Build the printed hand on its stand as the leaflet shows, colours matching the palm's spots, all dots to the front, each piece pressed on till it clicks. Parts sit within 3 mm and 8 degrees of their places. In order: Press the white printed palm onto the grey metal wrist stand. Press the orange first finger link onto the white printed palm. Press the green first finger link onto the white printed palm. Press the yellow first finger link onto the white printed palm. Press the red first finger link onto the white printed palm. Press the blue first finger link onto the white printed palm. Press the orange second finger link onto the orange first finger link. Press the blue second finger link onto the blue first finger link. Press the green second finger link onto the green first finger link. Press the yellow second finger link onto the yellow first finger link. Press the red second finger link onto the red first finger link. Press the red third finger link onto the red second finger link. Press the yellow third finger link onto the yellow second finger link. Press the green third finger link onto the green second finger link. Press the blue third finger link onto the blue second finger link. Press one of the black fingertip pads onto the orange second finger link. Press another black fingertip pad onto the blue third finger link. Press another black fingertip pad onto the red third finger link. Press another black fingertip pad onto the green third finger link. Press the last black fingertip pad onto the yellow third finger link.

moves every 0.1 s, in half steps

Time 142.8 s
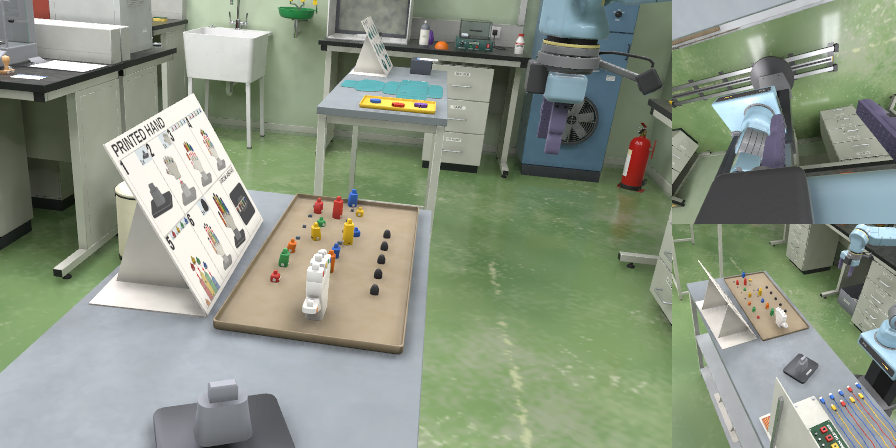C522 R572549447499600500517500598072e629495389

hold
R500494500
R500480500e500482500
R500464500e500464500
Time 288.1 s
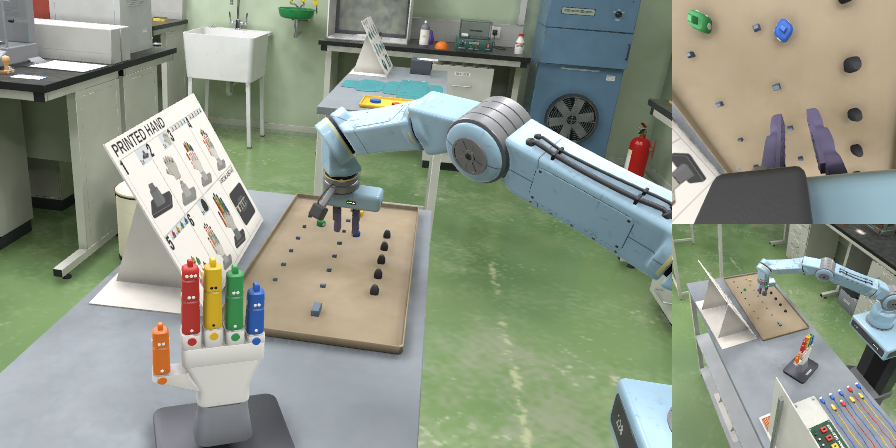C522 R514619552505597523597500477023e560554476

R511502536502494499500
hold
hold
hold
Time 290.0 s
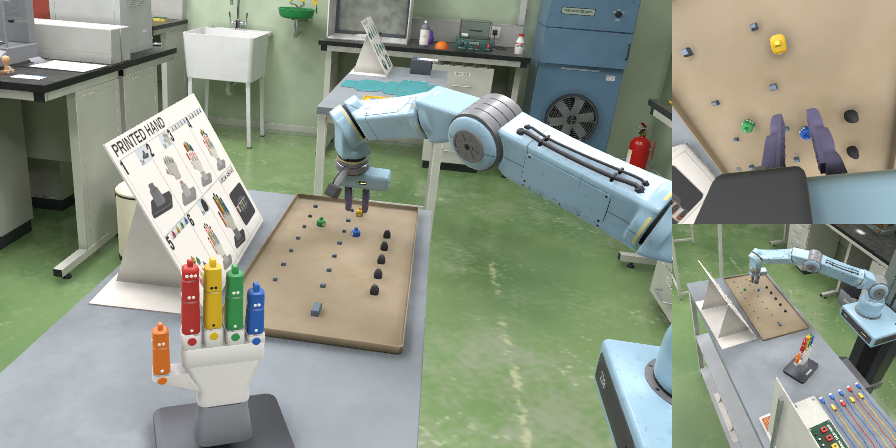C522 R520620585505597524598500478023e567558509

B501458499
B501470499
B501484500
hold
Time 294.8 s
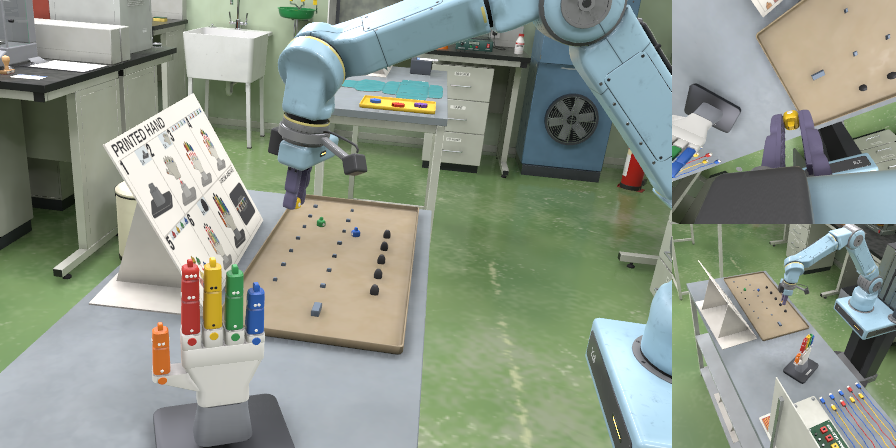C522 R491579469486599503540503591015e576506462

R473468387500464504500
R473468387500464504500
R472470390500464504500
R472472390501464506500
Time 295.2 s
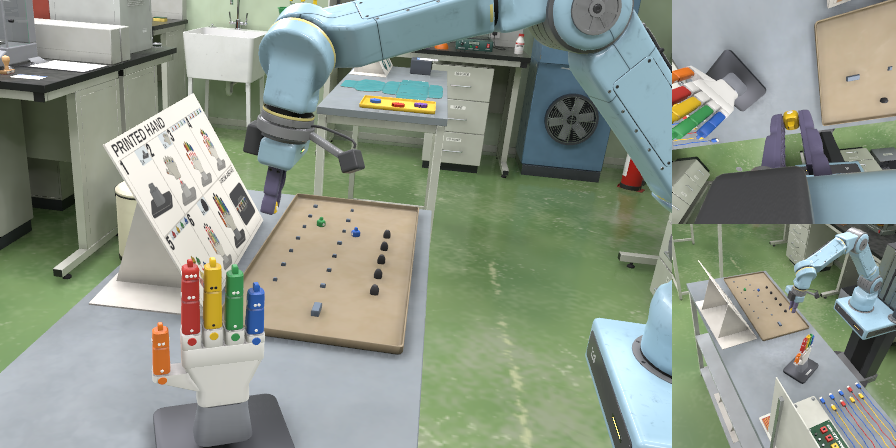C522 R485572444482598499513503599015e574507454

R473472387501464506500
R473476387501464506500
R471480386501464506500
R473486392501466508500
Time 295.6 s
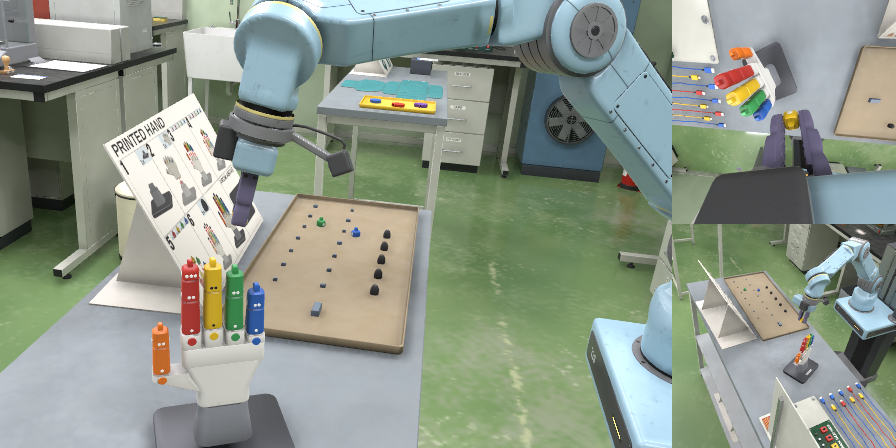C522 R479567419479598495485502599015e569513444

R477490401503468507500
R484494427502476506500
R487498455499486503500
R494498481499494503500
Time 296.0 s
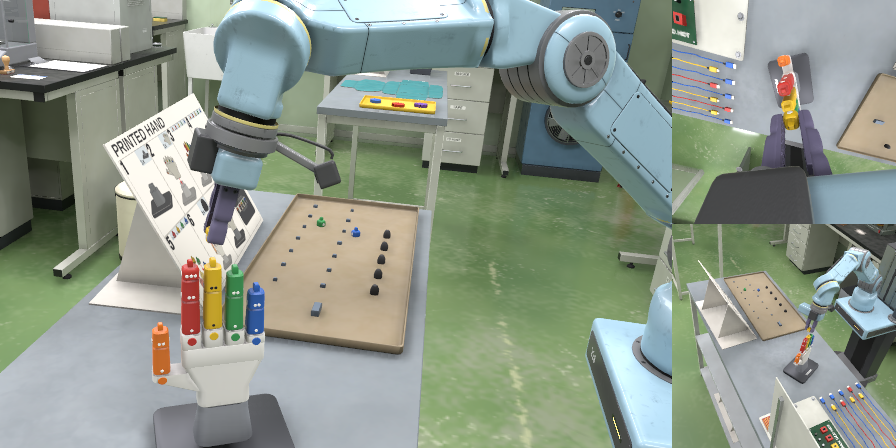C522 R475565405476597492470500595015e564520436

R498500494
hold
R500500500
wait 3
R501500497
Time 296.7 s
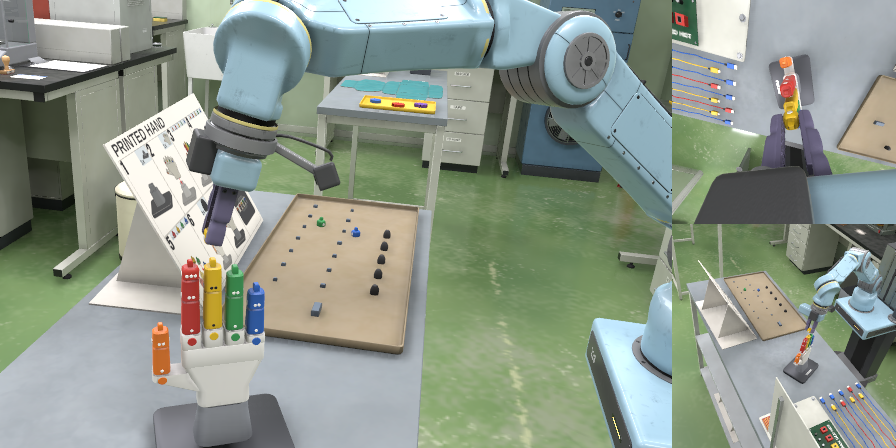C522 R475565405476597492470500595015e564521436

hold
hold
hold
R500512500
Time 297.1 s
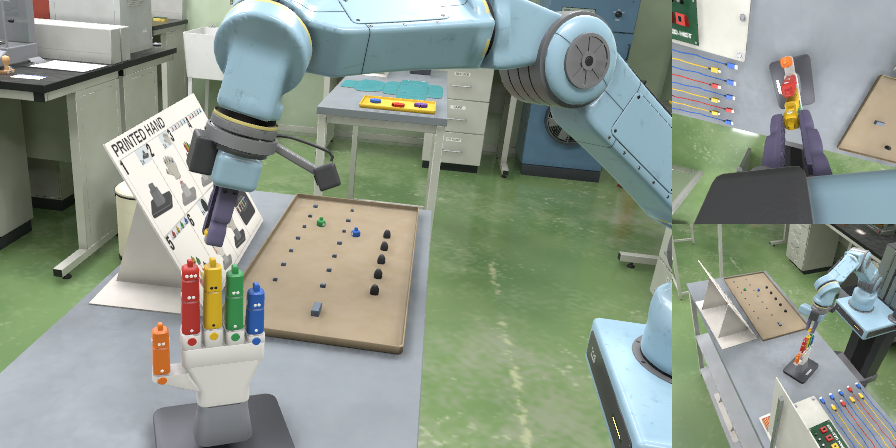C522 R476565405476597492470500595015e564521436

R499522498
R497520499
R500510500
R500508500
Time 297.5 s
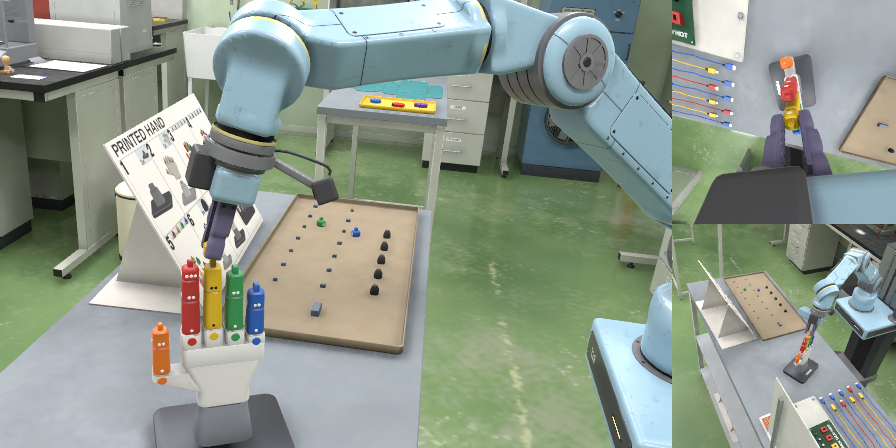C522 R475569404476597492470500595015e564521436

R500510500
R500516500
R500520500
R497522499
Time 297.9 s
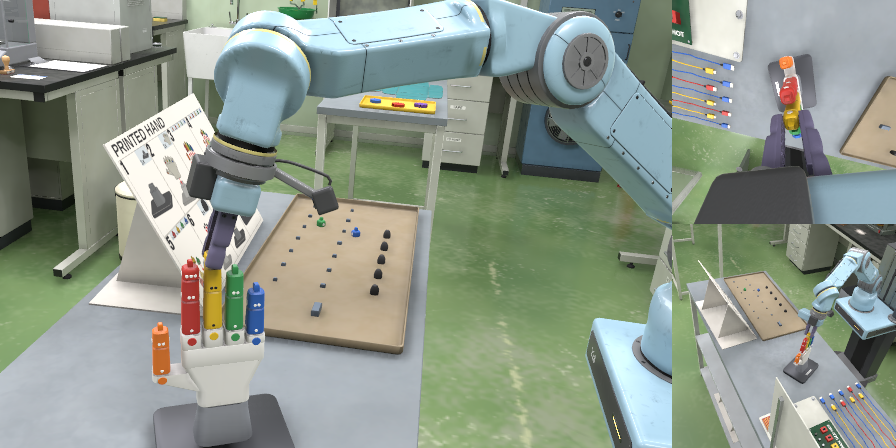C522 R475572404475597492470500595015e564521436

R497524499
R497524499
hold
R497508499
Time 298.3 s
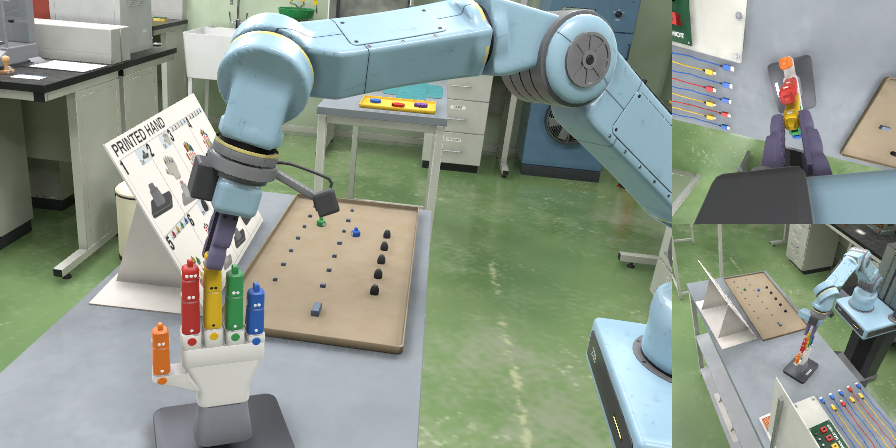C522 R475572405475596493470499595015e564520436

R499494498
R499492498
hold
hold
R500492500498498501510
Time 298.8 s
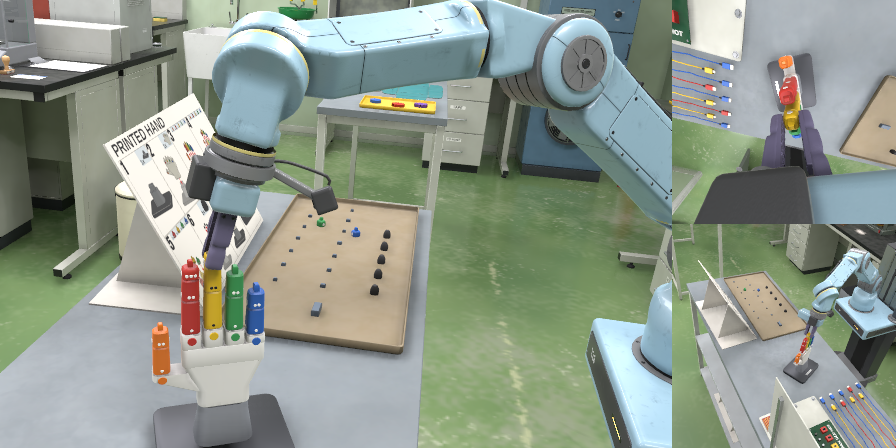C522 R475572404476597493470500595015e564521436

R500492500498498501508
hold
hold
R499500498
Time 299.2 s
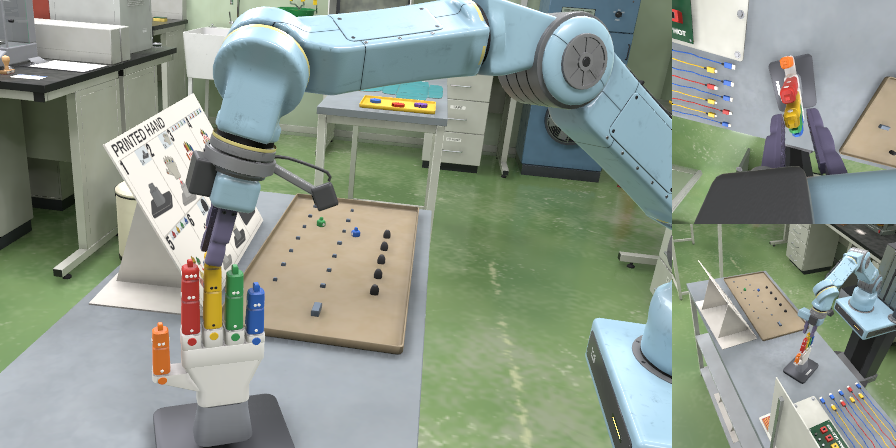C522 R475571404476597492469500595023e564521436

R503498497
R503492497
R502484499
R505476515
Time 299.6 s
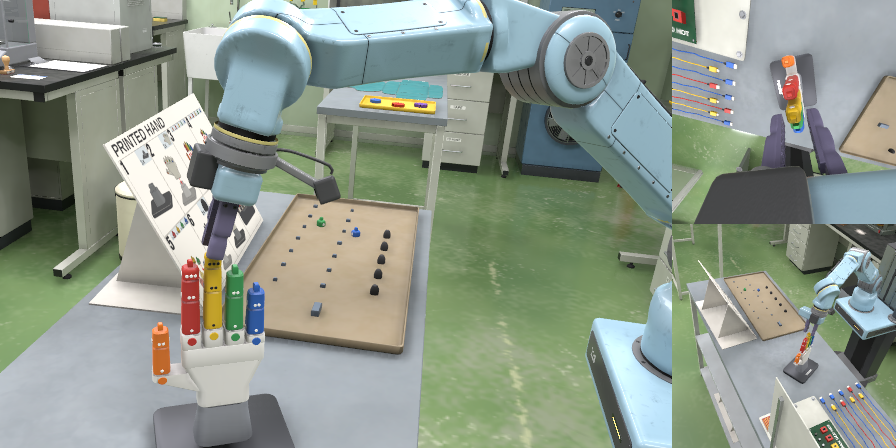C522 R476568404476597492469500595023e564521436

R509468542
R512480573500504500500
R515506600499506498500
R516528613500510496500
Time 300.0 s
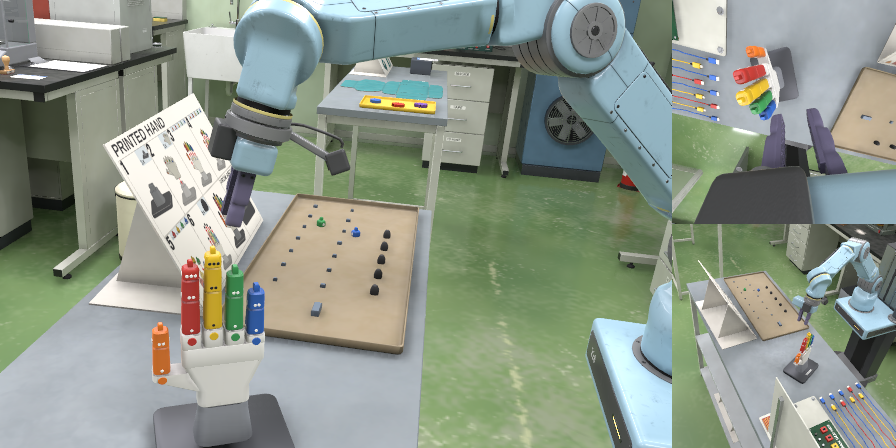C522 R479567422477597492472501596023e568514444

R517536615498516496500
R516538613498520496500e515480561
R517538615500522496500
R516540613500522496500
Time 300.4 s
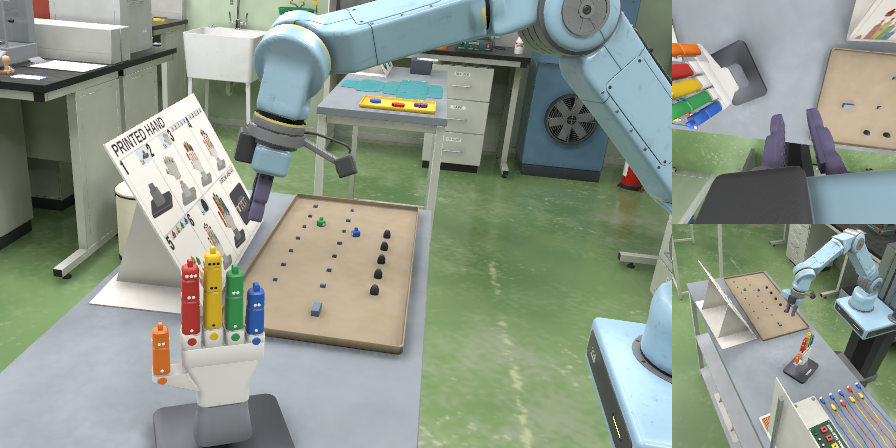C522 R483575447479598495488502599023e572509457

R518540612498524496500
R518540612498524496500
R516542613498524494500
R514542609498524494500
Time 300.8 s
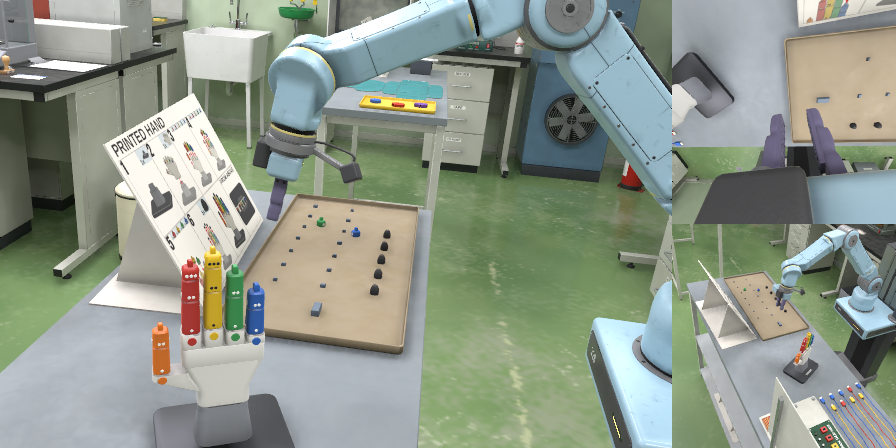C522 R486584472481598497506504600023e573509467

R517542615500524496500
R519542614500524496500
R517542610500524496500
R515542611501524497500
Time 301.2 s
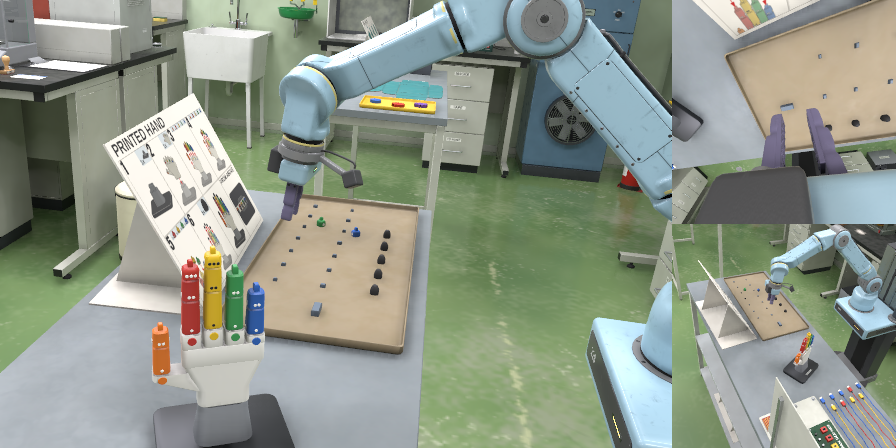C522 R490594497484599500525504597023e571513478

R515540611501524497500
R517540615501524497500
R517542615499524498500
R516540613499526498500
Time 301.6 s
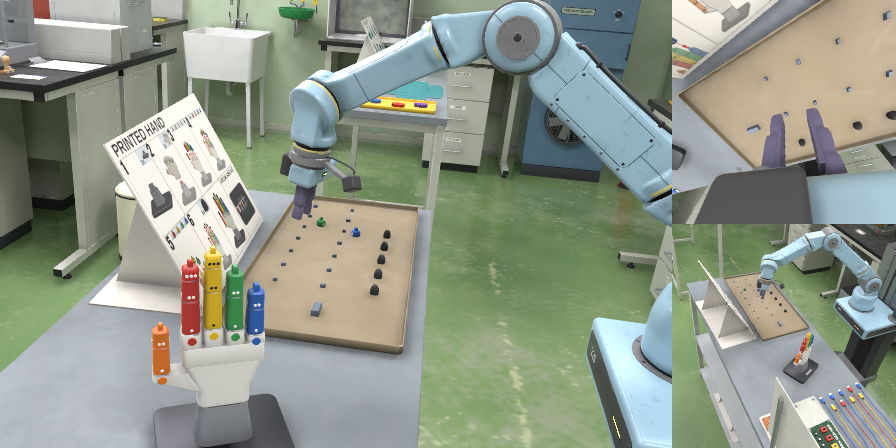C522 R494603522486599503542503591023e569519489

R516540613501526497500
R516540613501524497500
R516538613501524497500
R517536615501526497500
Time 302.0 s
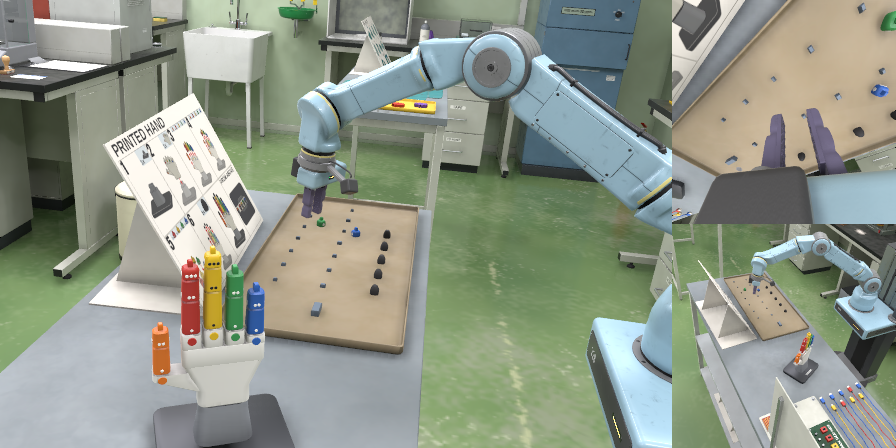C522 R498611548489599506559502581023e566531501

R517536615502526499500
R518534612502524499500
R516530608502524499500
R513524590502520499500
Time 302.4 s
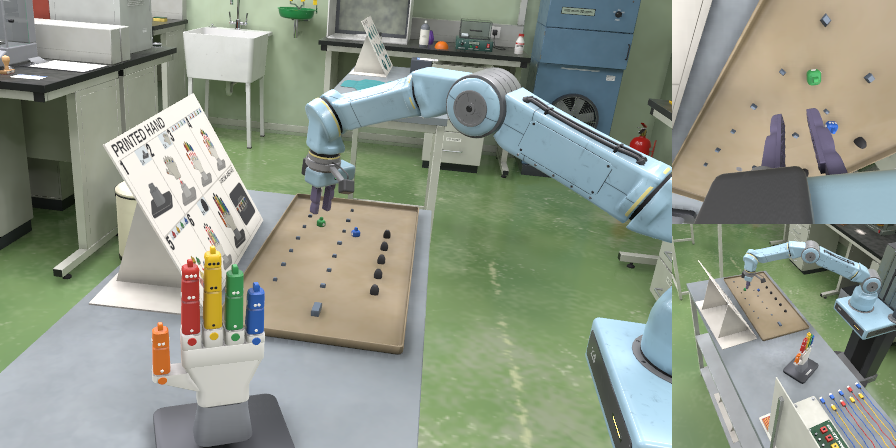C522 R501618572492599508573500568023e565548514

R509514561502514499500
R506508534
R501504513
hold
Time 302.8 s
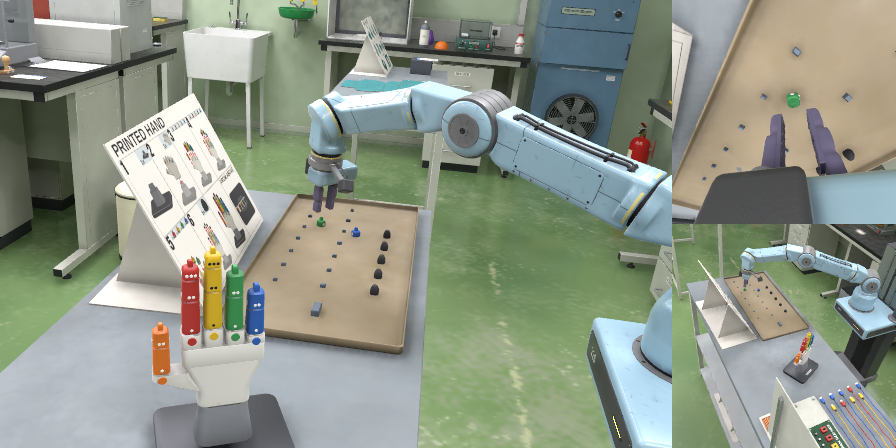C522 R502620578492599509576500565023e565557519

hold
R499518503500502500500
R500538504
R498542505500502500500
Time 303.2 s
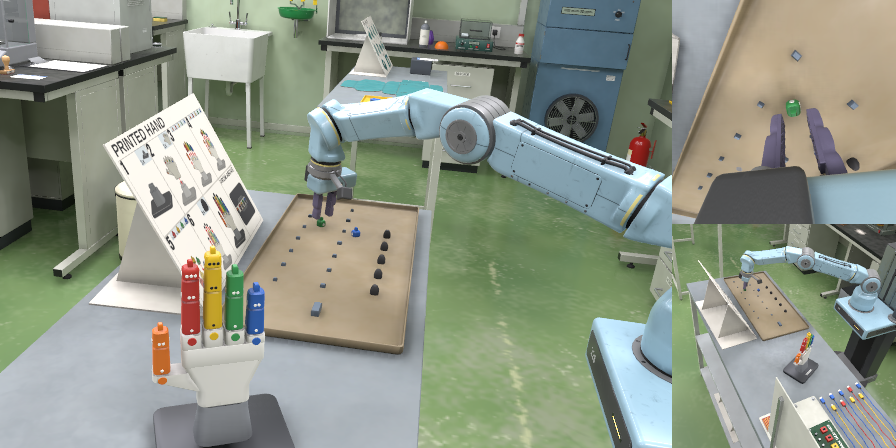C522 R502625579493599509576500565023e565560520

R499532503
R502518504
hold
R503500503
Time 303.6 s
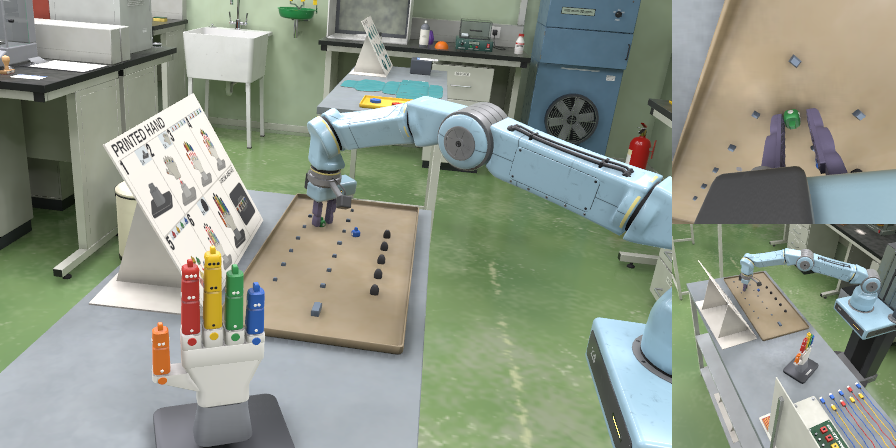C522 R502628580492599509577500564023e565563520

R503500501500500500477
hold
hold
hold
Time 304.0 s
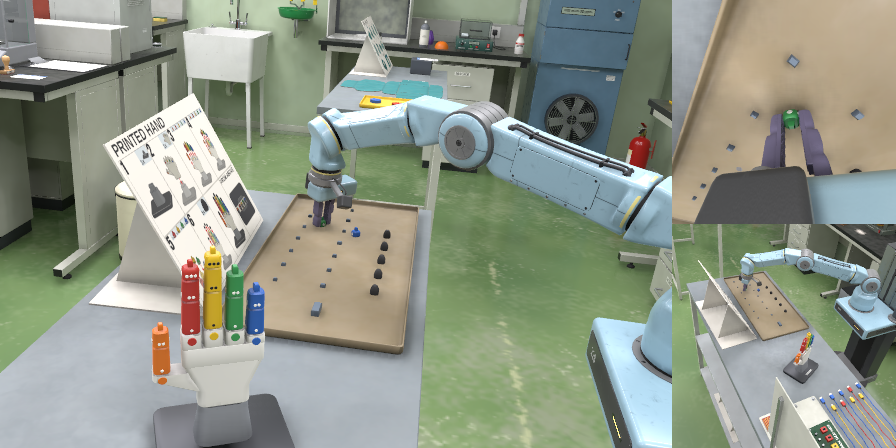C522 R503628580492599509577500564015e565563521

hold
hold
R500498500
R500492500
R498482494
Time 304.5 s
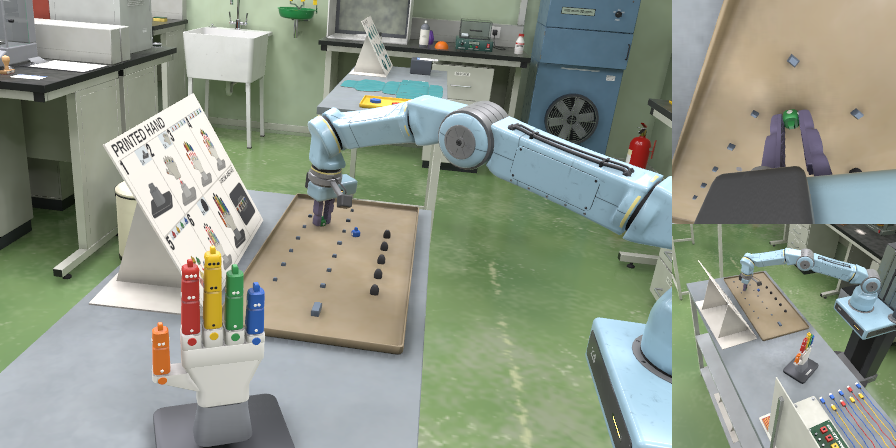C522 R503628580492599509577500564015e565562520

R494470466500506500500
R490460432498514501500
R488450407497524499500
R489450400497534497500
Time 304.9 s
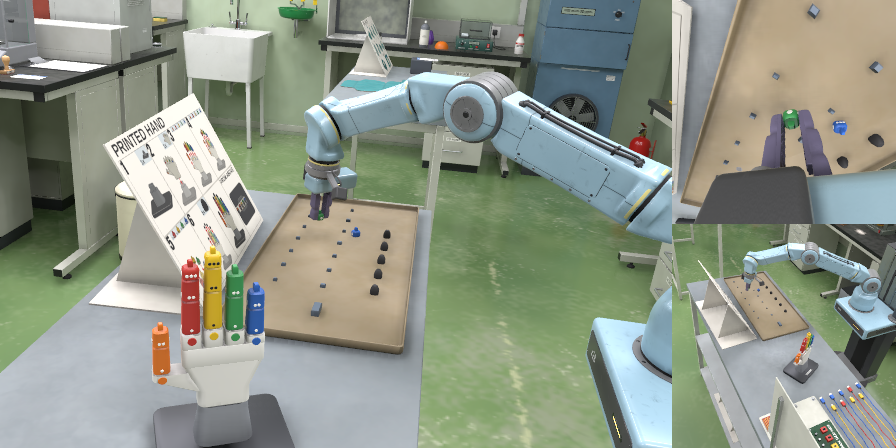C522 R501619567493599509583501556015e564547512

R488448396497538499500
R488444396497540499500
R486444397497542497500
R486444397497544497500
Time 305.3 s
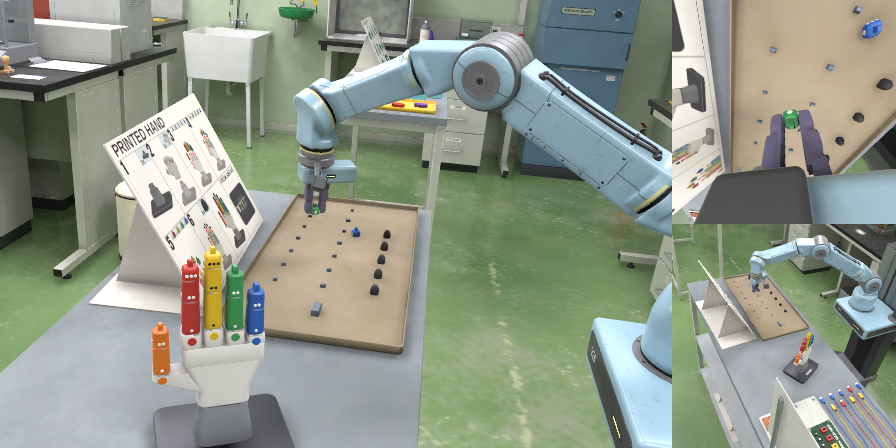C522 R498608544496600509596501528015e562532494

R486444397497544499500
R487444399497544499500
R486444397497544499500
R486444397499544498500
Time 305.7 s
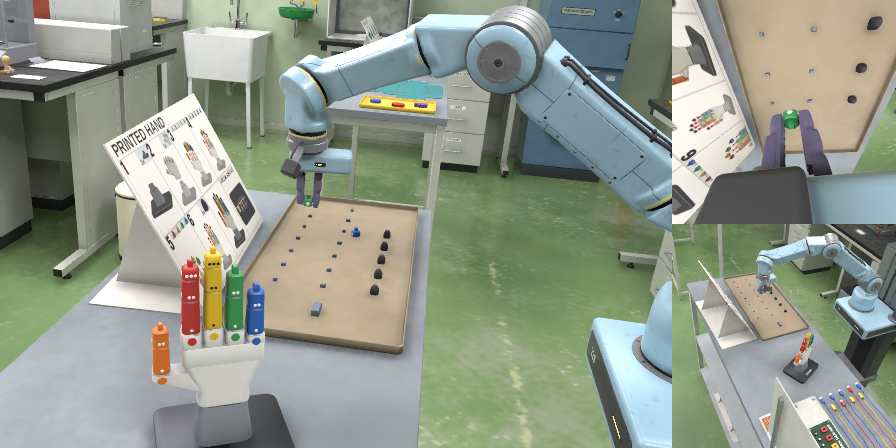C522 R495595521499600507600502494015e562522478

R487446399499544498500
R486446397499546498500
R487448399499546498500
R488448396501544497500
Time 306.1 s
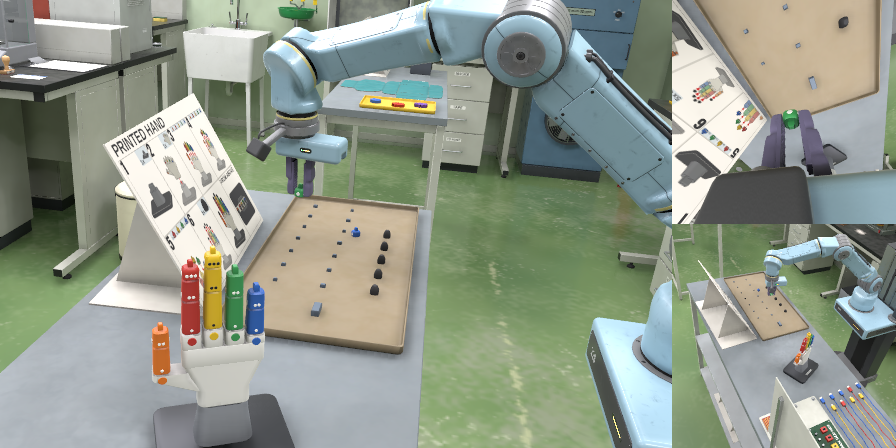C522 R492583499502600506592500460015e564518462

R487450394501544497500
R486452393501546497500
R485454395501546497500
R484458393502544499500
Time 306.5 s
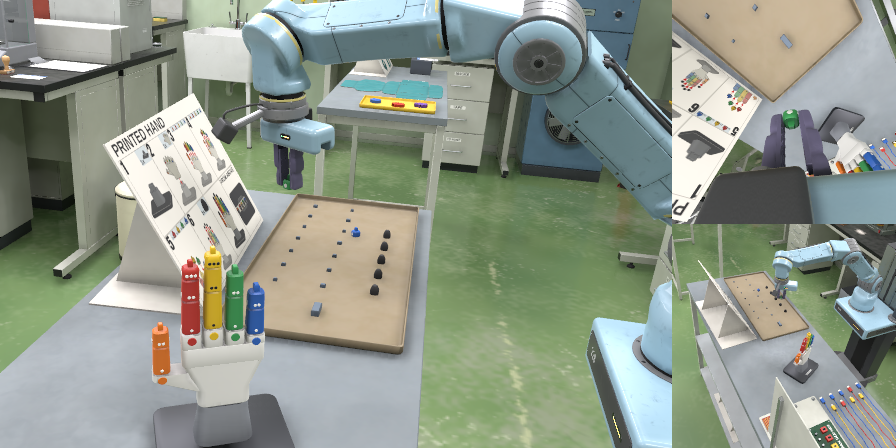C522 R489572475506600505572499431015e564518449

R486462393502544499500
R486466393503544497500
R487472394503542497500
R488480401502540499500
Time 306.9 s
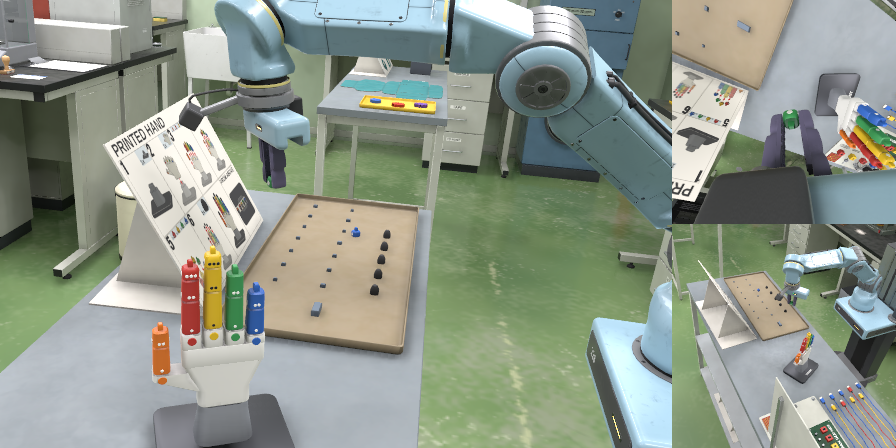C522 R486564451510599505545500411015e561523439

R492488425502530499500
R494496455502518499500
R498500479500508500500
hold
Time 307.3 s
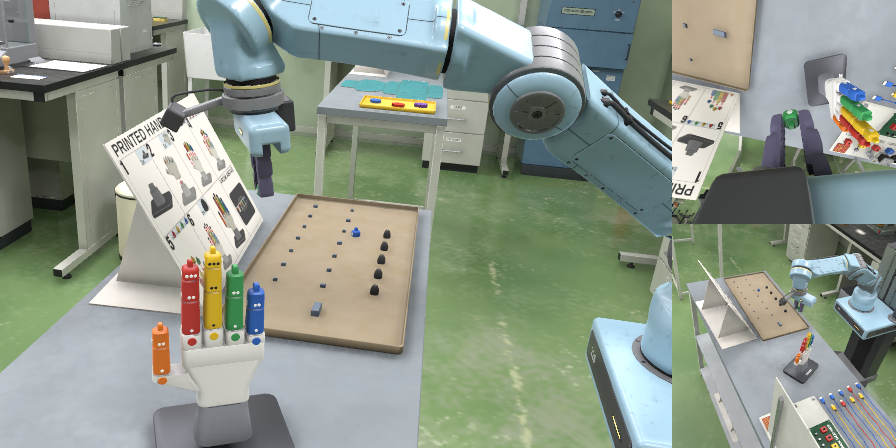C522 R485563440511599504530501405015e559527435

hold
hold
B500502500
B499510500
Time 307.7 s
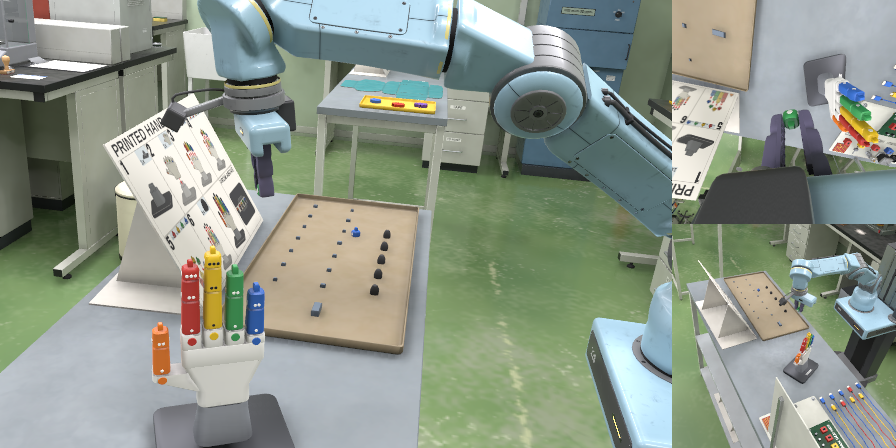C522 R485563440511599504530500405015e559527434

B499523500
B499537500
B498548499
B499551499
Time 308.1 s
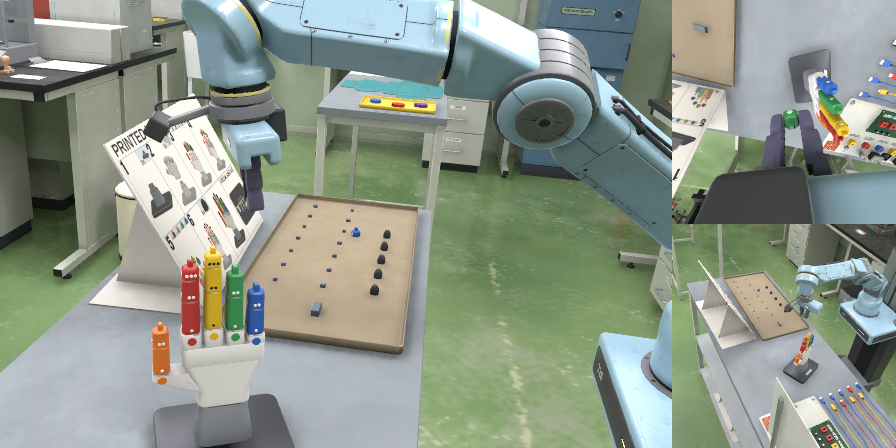C522 R483563425511599504530500405015e557527420

B499546500
B498536500
B499522500
R499500503
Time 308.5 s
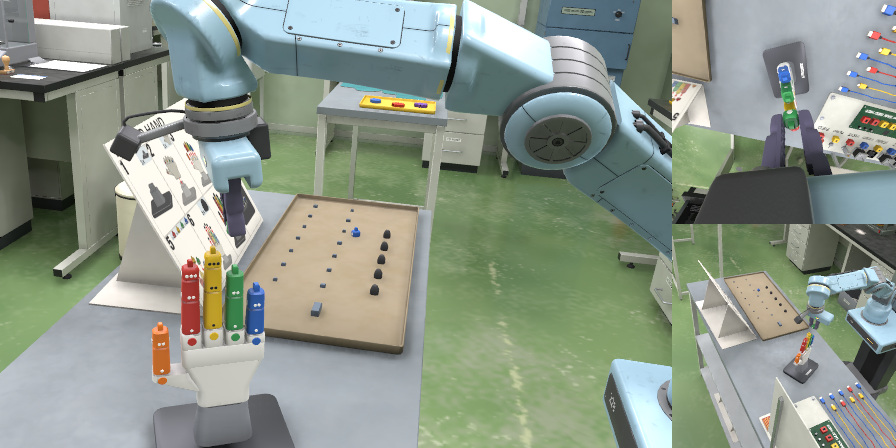C522 R480563408511599504530501405015e554527404

hold
hold
hold
hold
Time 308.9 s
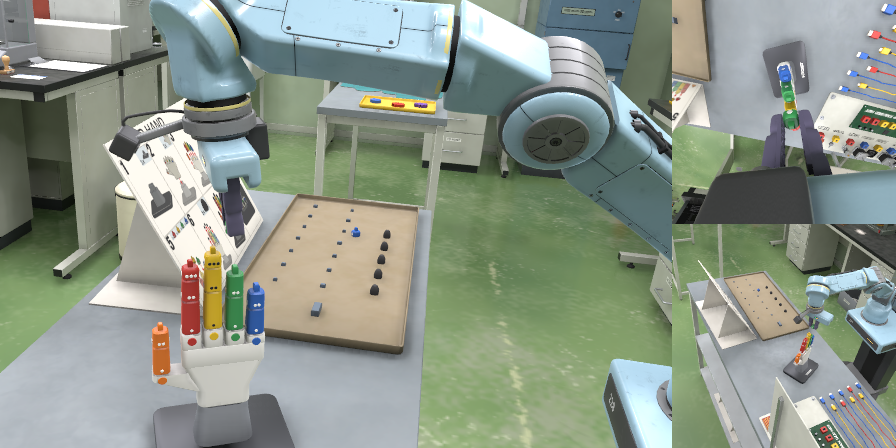C522 R480563409511599504530500405015e554527404

hold
R503510503
R504522505
R503534503
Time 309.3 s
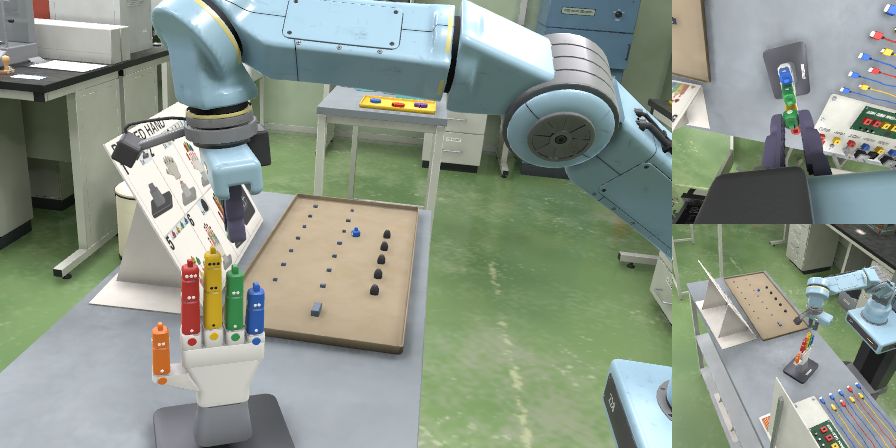C522 R480565410511599504530500405015e555526403

R500544500
R499534498
R500516500
R500506500
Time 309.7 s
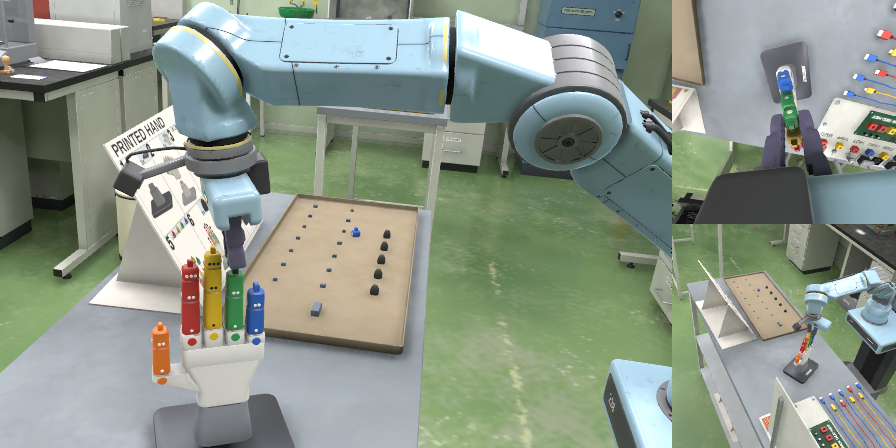C522 R480572410511599504530500405015e556526401

R500508500
R500516500
R500520500
R500522500
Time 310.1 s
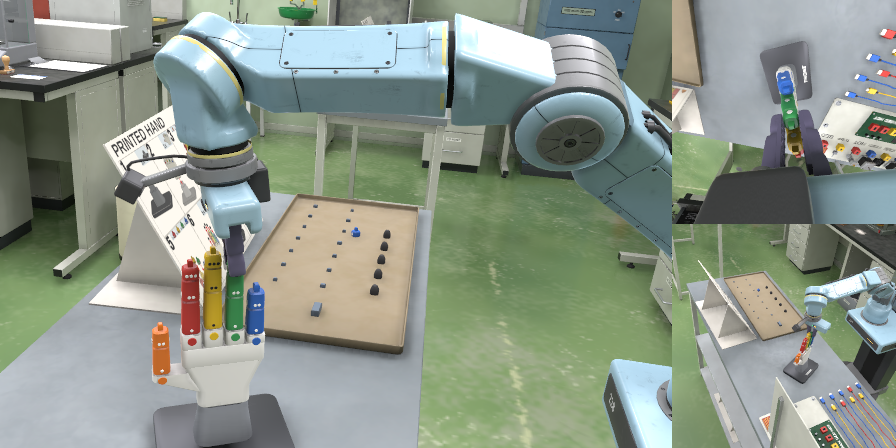C522 R480574410510599504530500405015e556526401

R502526499
R502526499
R502524499
R500510500
